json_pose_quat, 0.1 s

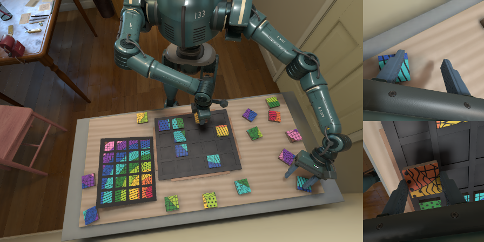R 409 121 84, 0 -1 -100, 95 31 -1, 53. L 621 537 65, 54 -23 -81, -40 -92 -1, 63. Base. Camera 766 125 820, -40 -11 -91, -18 98 -4
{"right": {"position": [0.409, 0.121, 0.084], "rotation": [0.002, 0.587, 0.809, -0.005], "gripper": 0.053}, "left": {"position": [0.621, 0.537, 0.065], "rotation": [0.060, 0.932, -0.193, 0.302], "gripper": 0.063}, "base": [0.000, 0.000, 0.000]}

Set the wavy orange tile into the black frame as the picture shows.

{"right": {"position": [0.400, 0.142, 0.064], "rotation": [0.004, 0.591, 0.807, -0.002], "gripper": 0.048}, "left": {"position": [0.630, 0.570, 0.059], "rotation": [0.029, 0.943, -0.105, 0.315]}}
